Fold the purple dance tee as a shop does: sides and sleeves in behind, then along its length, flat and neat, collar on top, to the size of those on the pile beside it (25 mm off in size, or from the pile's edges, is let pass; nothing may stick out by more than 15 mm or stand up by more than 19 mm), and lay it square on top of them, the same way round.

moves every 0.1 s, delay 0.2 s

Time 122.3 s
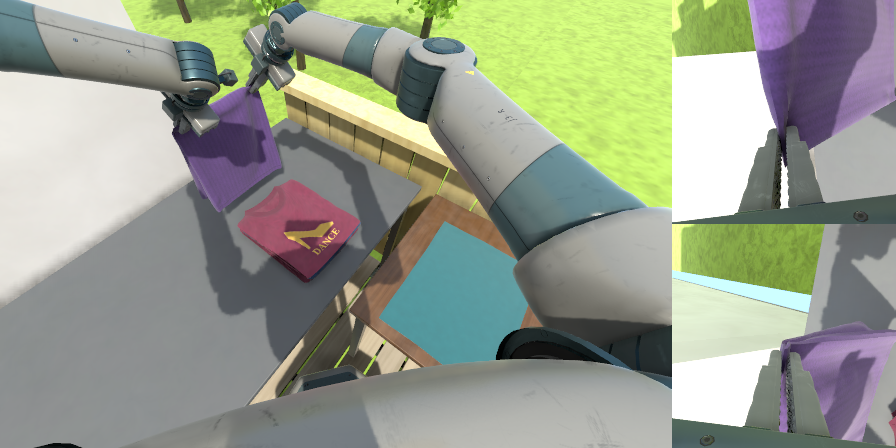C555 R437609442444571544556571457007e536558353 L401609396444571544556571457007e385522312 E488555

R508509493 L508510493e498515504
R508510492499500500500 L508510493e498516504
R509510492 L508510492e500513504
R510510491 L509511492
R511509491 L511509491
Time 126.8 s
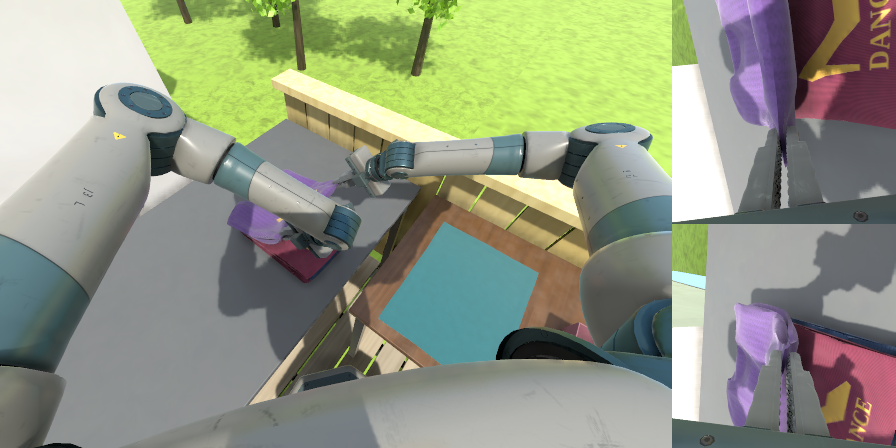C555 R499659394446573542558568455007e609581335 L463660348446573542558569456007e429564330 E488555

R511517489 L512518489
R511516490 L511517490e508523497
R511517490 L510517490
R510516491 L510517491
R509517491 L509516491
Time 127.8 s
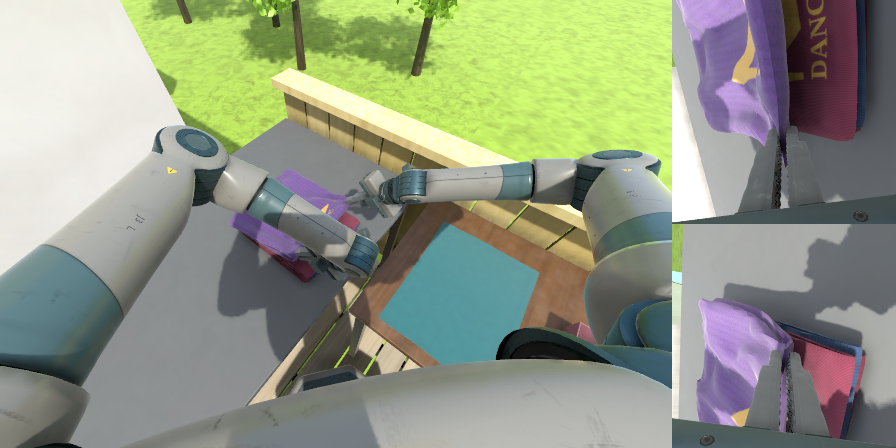C555 R508674387446573542558568455007e615589328 L472674341446573542558569456007e439579328 E488555

R506511494 L506512493
R505511494 L506512493
R505510494 L506510495
R505509495 L505509495
R504508495 L504508495
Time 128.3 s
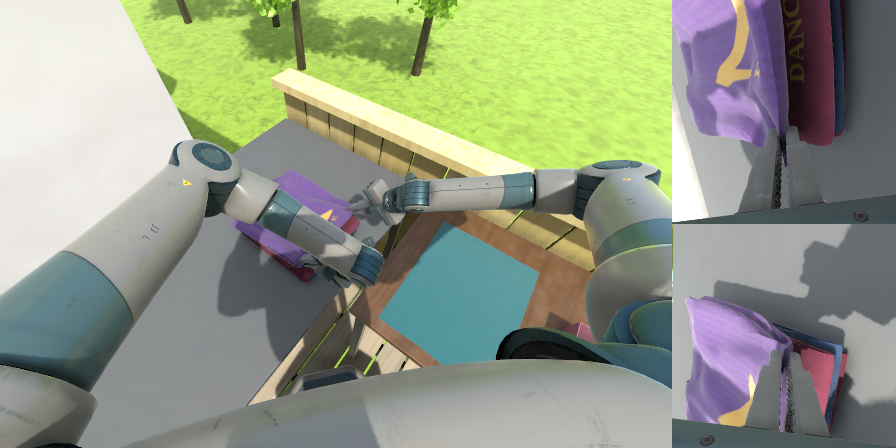C555 R511679385446573542558568455007e617592325 L475680338446573542558569456007e442584327 E488555

R503505497
hold
L500500499
hold
hold
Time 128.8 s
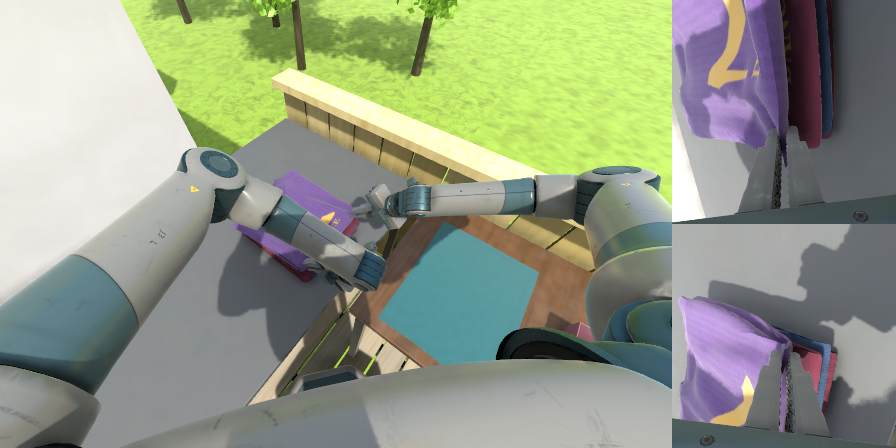C555 R512682384446573542558568455007e617593324 L476682338446573542558569456007e444586326 E488555

hold
hold
R498499499 L498500498
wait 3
L499499499
hold
hold
R499500498 L500500499
R500502497 L501501498499501500500
R502503496 L502502497
R503504496 L502503496
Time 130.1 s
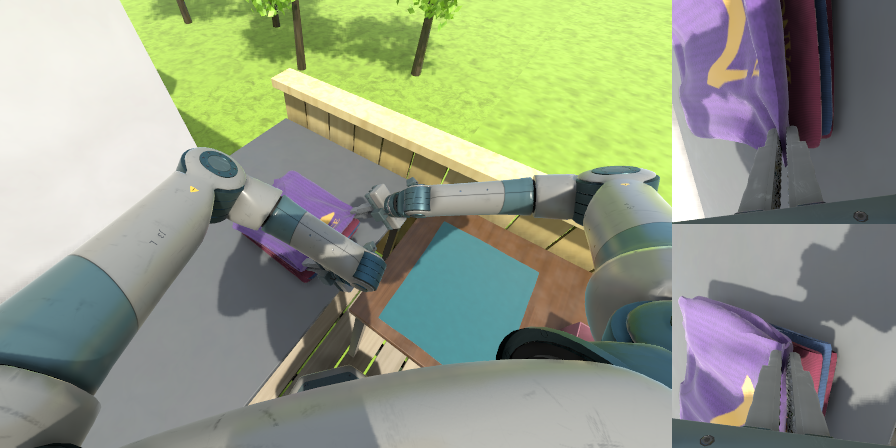C555 R512682384446573542558568455007e617594324 L476682338446573542558568455007e444586326 E488555

R503504496 L503503495
R503504496 L503504495
R503503496 L503504496
R503503496 L502503496
L502502497
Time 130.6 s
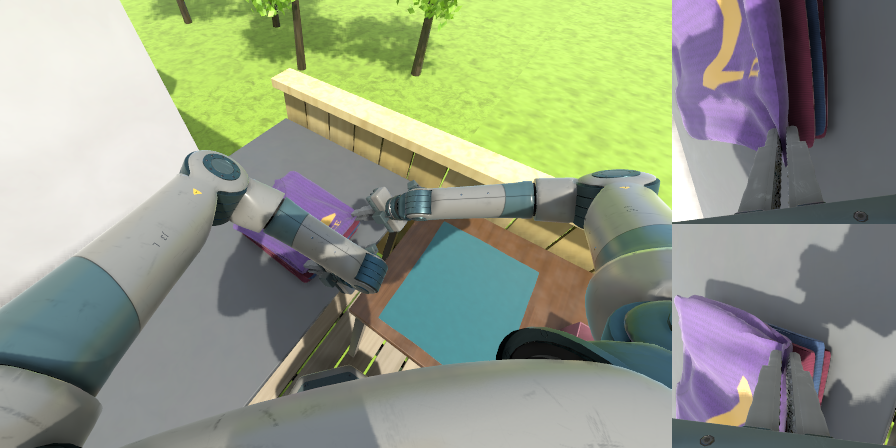C555 R513684383446573542558568455007e618595323 L477684336446573542557568454007e445588325 E488555

hold
hold
hold
R500499499499500500517 L499499499500500500517
R500498498499500500521 L500498498500500500521
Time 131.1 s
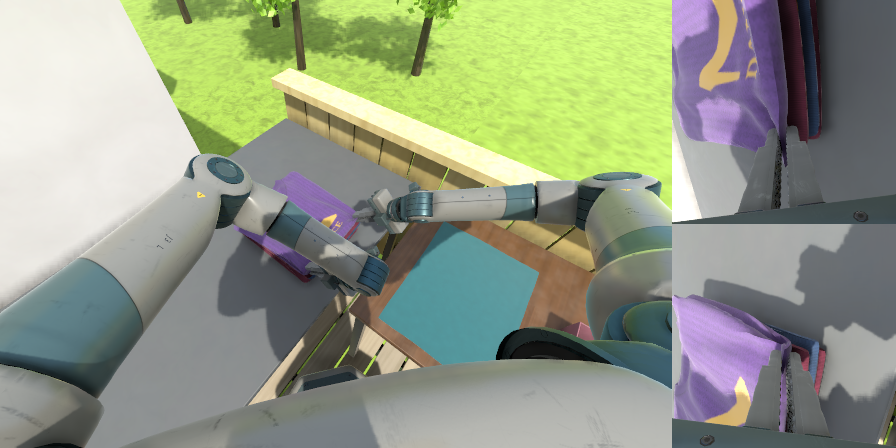C555 R514684382446573542558568455007e618595323 L478684336446573542557568455007e445588325 E488555

R502496497500500500500 L502496497
R504495495 L504495495e506496501
R507492493 L507493493
R509491491500500500504 L509491492500500500504
R510488490 L510489491
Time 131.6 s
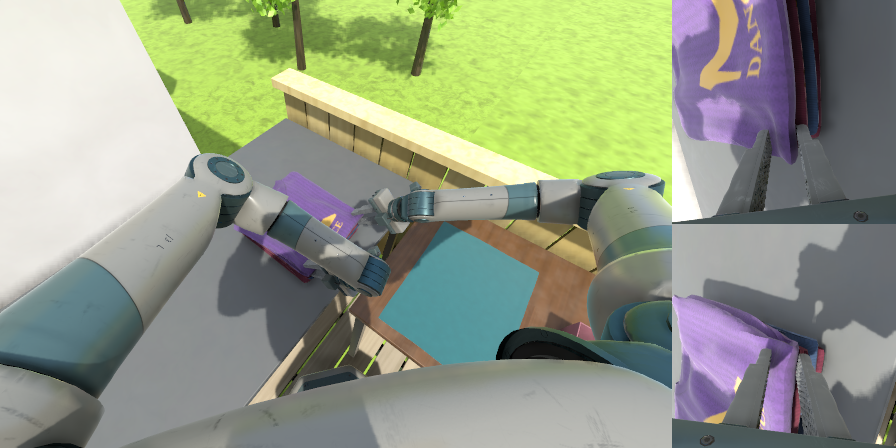C555 R515683381446573542558568455028e620594322 L479683335446573542557568454028e447587325 E488555

R510487490 L511487490
R509484491 L510484490
R508481493500500500504 L508481492501500500504
R505478495 L504478495
R502477497 L501477497
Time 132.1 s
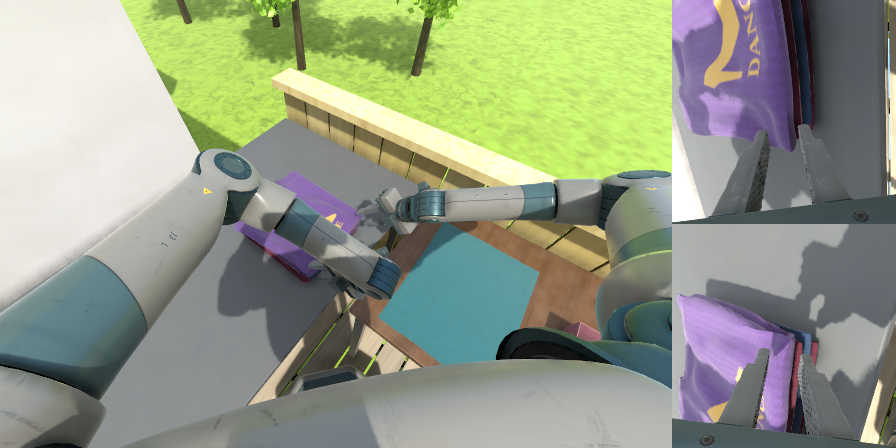C555 R520678378446573542558568455036e625590319 L483678331446573542557568454036e450585325 E488555

R499483498 L499483499500500500500
hold
R499497499
hold
hold
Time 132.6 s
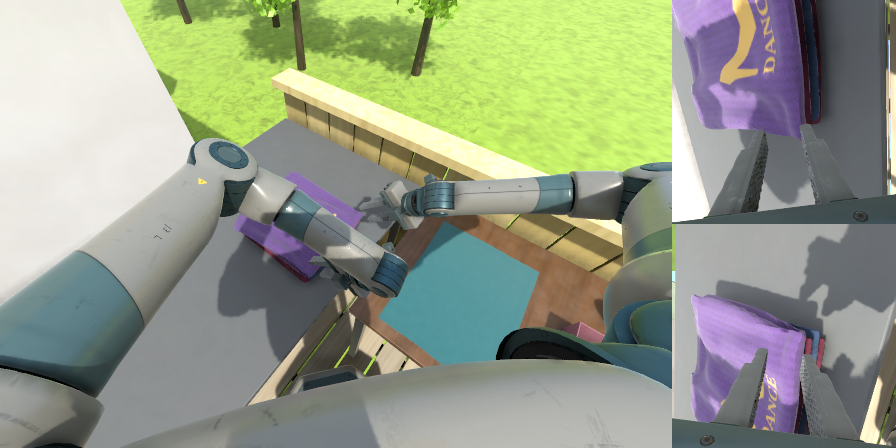C555 R520671377446573542558568455036e627586319 L484671331446573542557568455036e449582327 E488555

R498498500500500499500 L497498500499500499500
R496496501499500498497 L494496502498500498497
R494493503498500497500 L490494504498500497500
R493492504497500496500 L487493504497500496500
R492491504496500495500 L485492505497500495500
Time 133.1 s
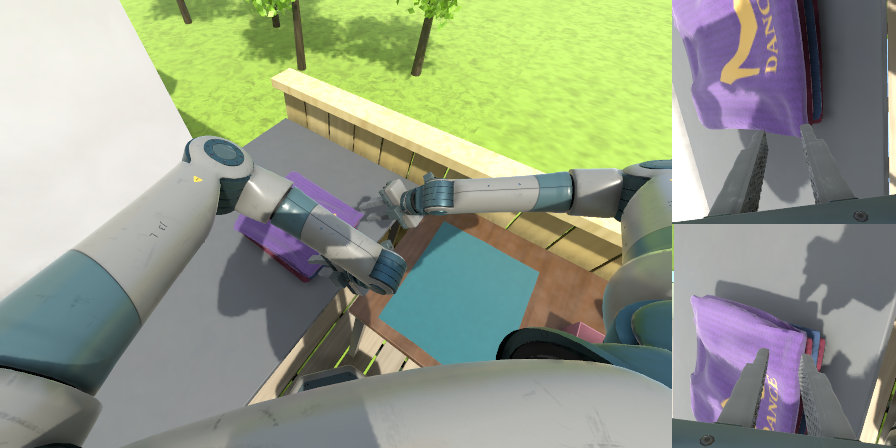C555 R520670378447575541559567454033e626585320 L482670332448575541558566453033e446580327 E488555

R491491505496500494496 L484491506496500494496e470483505
R490489506496500493500 L481490508496500494500
R488489506495500493497 L479490509495500493497
R487488507494500493500e477482524 L477490510495499493500
R486488508494500492497e476481524 L475490511494499492497
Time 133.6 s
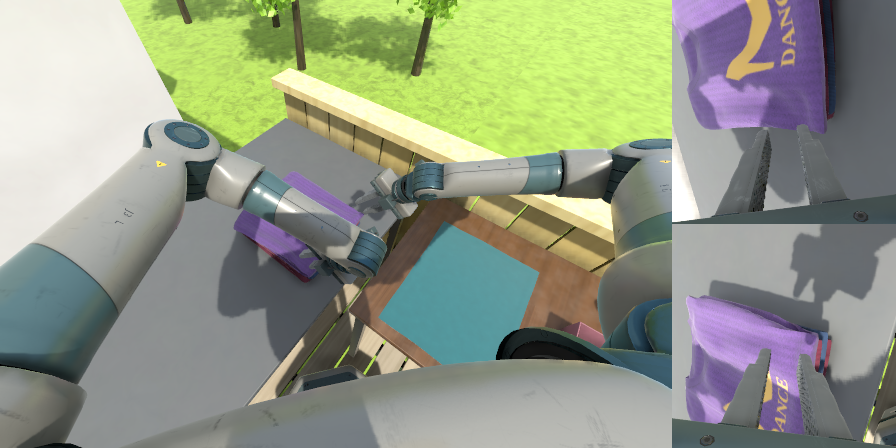C555 R516667380454581536564558450026e620580328 L475667335454581536564558450026e433574329 E488555

R486488509494500492500e472480525 L473490511494500492500
R485489509494500491497e470483524 L472490512494500491497
R483489510494500491500 L470491513494500492500
R482489511494500491497 L468491514494500491496
R482489512494500491500 L467492515493500491500
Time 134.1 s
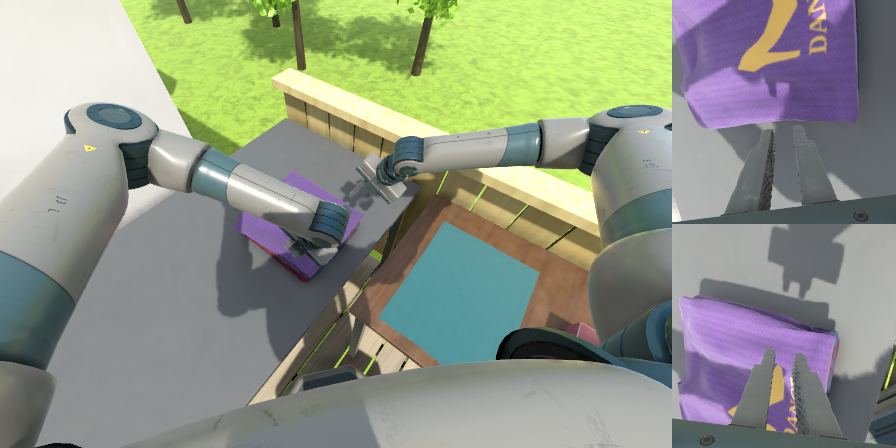C555 R510662385464589528570546445020e609572338 L464663340464589528570545445020e412566328 E488555

R482490512493500491496 L465493515493500491497
R481491512493500491500 L465494515493499491500
R481491512493500491497 L464495515494499491497
R480492512494500491500 L464495516494500491500e458491479
R480492512494499492500 L464496516494500492500e461491479
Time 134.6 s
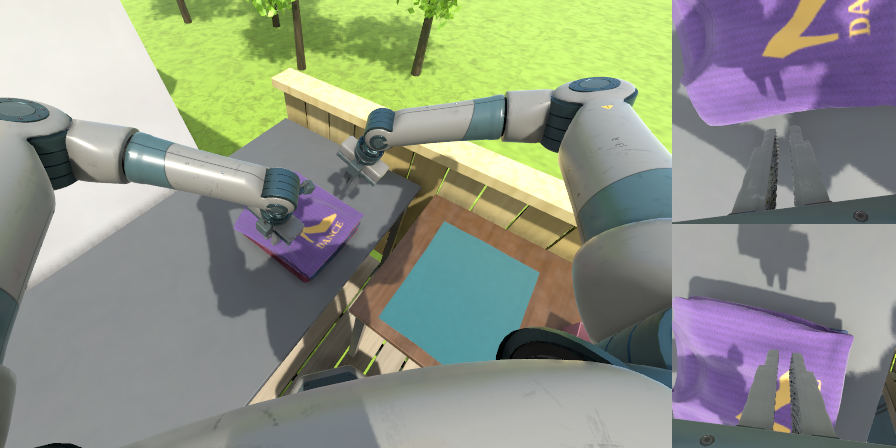C555 R502658391478596517575528441010e593567347 L448660348478596517576528441010e390561320 E488555

R480494512494499492500 L465497516494500492500e466493480
R481494513495500492500 L465498515494500492500
R481495512495500492500 L466498515495500492500
R482495511495500493497 L467499515495500493496
R483496510495500493500 L469500514496500494500
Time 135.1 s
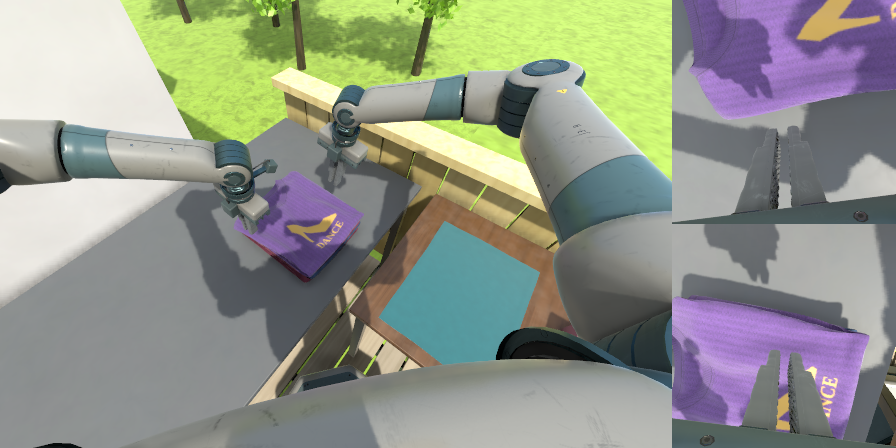C555 R494655396488599509578515440010e575564352 L435658355488599509578515439010e374558311 E488555

R485497510496500494495 L471500513496500494495
R487497510497500494500 L474500512496499495500
R488498509497500495500 L477501510497499495500
R490498507498500496500 L481501508497500496500
R492499505498500497500 L484501507498500497500
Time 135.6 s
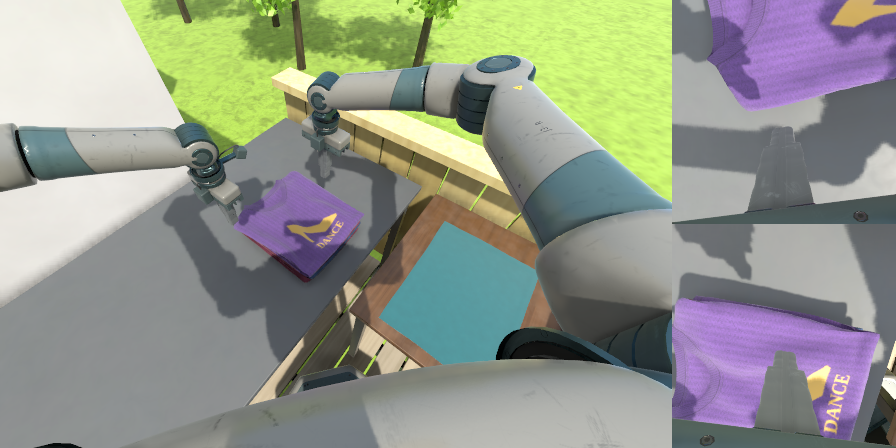C555 R488654401497600502579503439000e558564354 L423659361497600502579503439000e367559305 E488555

R495499502 L490500504
hold
hold
hold
hold
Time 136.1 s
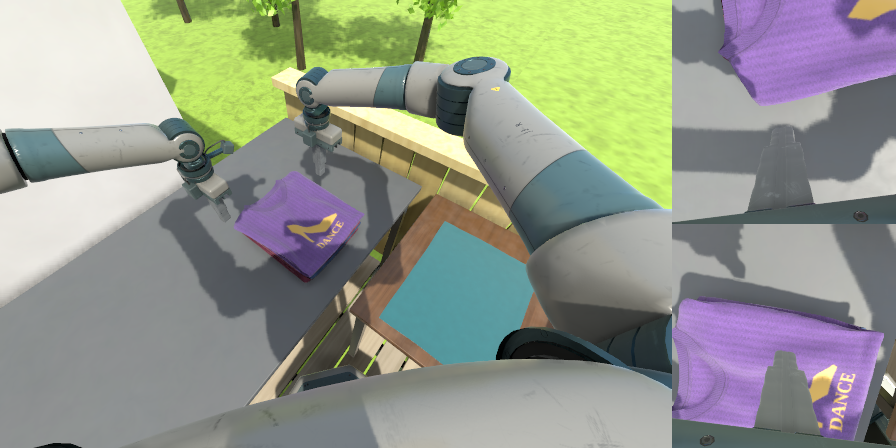C555 R485654403500600500579500439000e552564354 L418659363500600500579500439000e365560304 E488555

hold
R501499500 L501499500
R502499500 L502499500
hold
hold
hold
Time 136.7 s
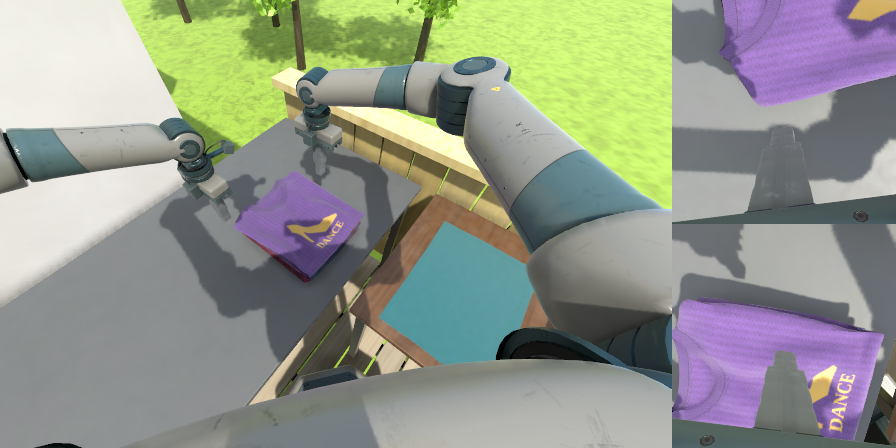C555 R486654403500600500579500439000e553564354 L419659363500600500579500439000e366560304 E488555

hold
R499501498 L502500503
R497503498 L505501508e510500509
R495506497e492502499 L508502513
R494508497 L509503517
R492510496 L511505520
R491513495 L511508521
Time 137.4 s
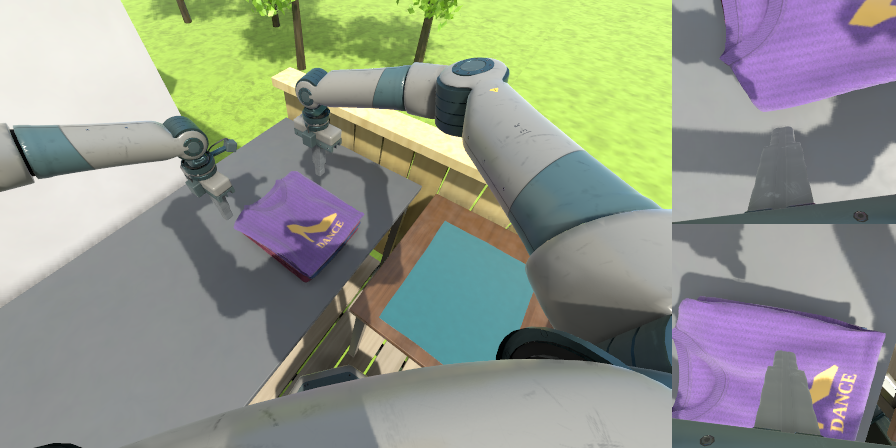C555 R484656402500600500579500439000e551565354 L421660367500600500579500439000e369560307 E488555

R491515496 L511511521
R492518497 L511514520
R492521496 L510517519
R493524496500500500500 L510520517
R494526497 L508523515
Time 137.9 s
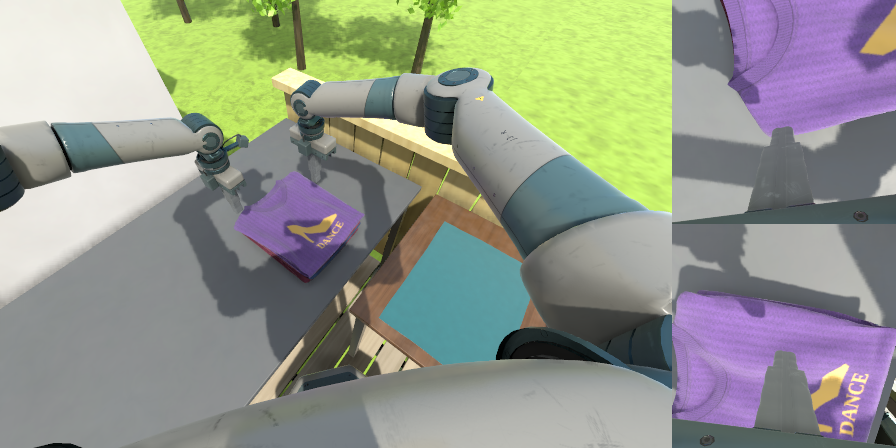C555 R481662401500600500579500439000e546570353 L425665375500600499579500439000e378566313 E488555

R495529497 L507525513
R496530497 L505527510
R497529498e485518494 L504528507
R498528499e485516494 L503527504
R498526498 L502525502
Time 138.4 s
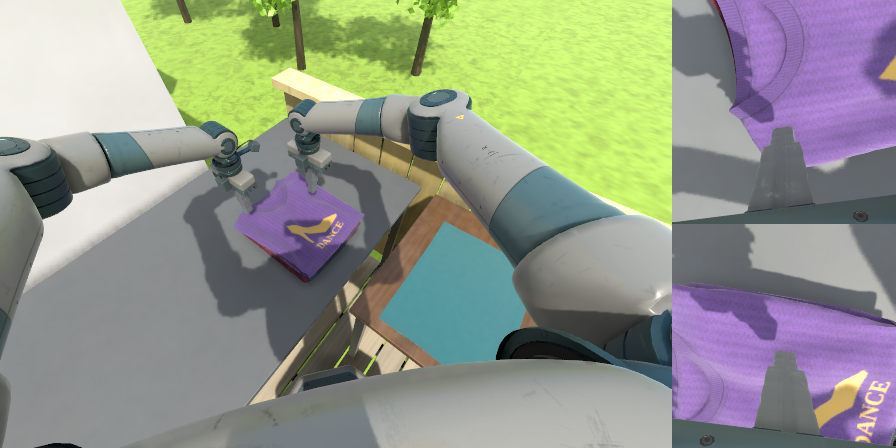C555 R478675400500600500579500439000e541579351 L428675381500600499579500439000e386574316 E488555

R500522498 L501522501
R500517499 L501518500
R501511499
L500504499
hold
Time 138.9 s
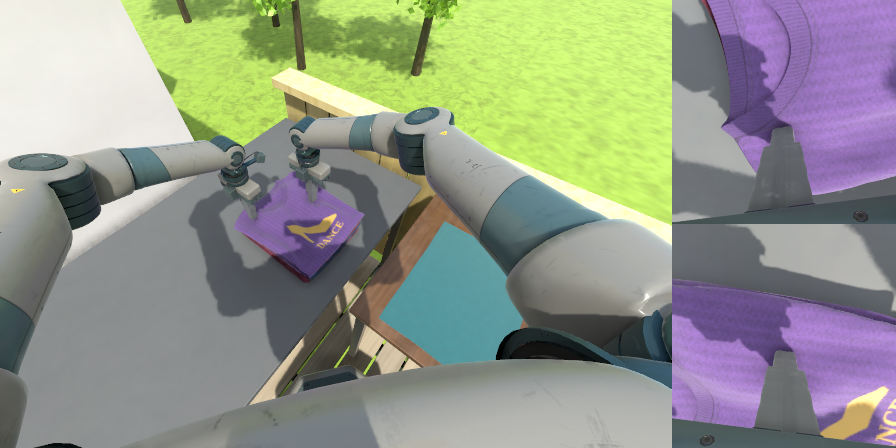C555 R478685400500600500579500439000e537584349 L429686383500600500579500439000e390581316 E488555

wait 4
R500500499
hold
hold
R501500499
hold
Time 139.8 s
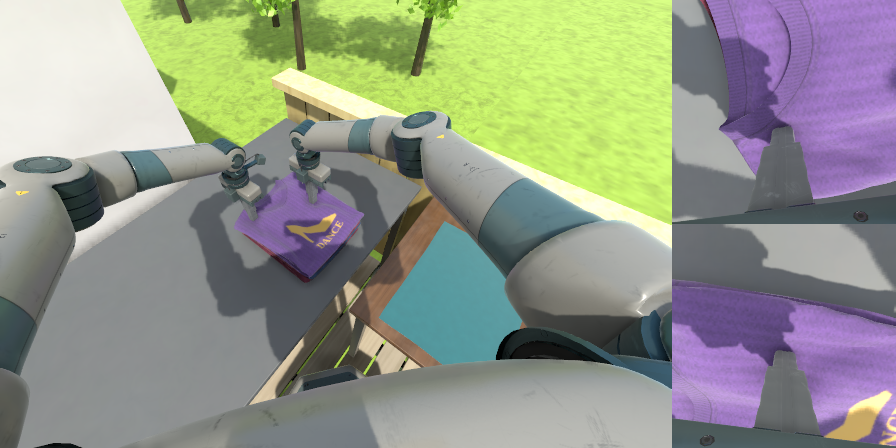C555 R478686400500600500579500439000e537584349 L428686383500600500579500439000e390581317 E488555

L501501499
hold
R501501499 L501500499
hold
R500500499
L500500499
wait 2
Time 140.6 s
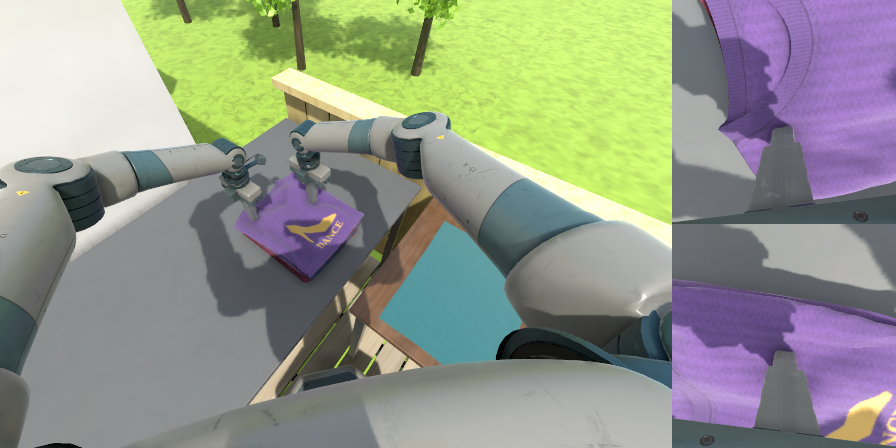C555 R478686400500600500579500439000e537585349 L429686383500600500579500439000e390581317 E488555

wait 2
L501500500
R500500498 L502500501
L503501502
R500500497 L503501503
R499500497 L503500503
R499500496 L504499503
L504500503
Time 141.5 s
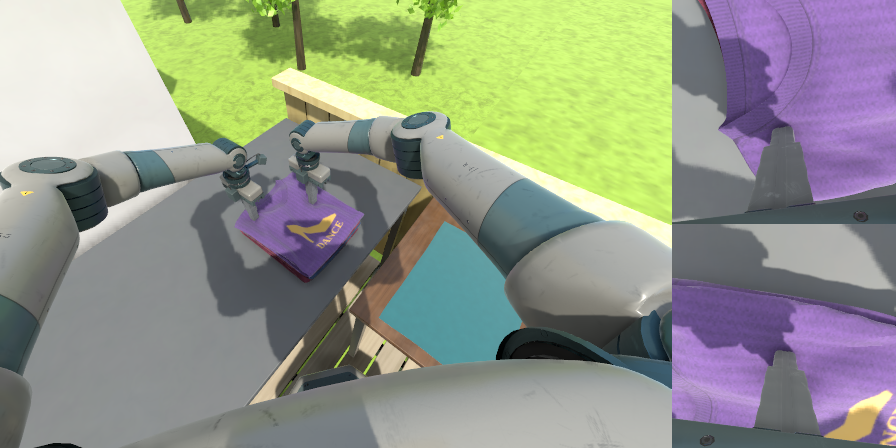C555 R477686400500600500579500439000e537585349 L429687384500600500579500439000e392581317 E488555

R499500496 L504500503
R499500497 L503500503
R499500497 L503500503
R499500497 L503500503
hold
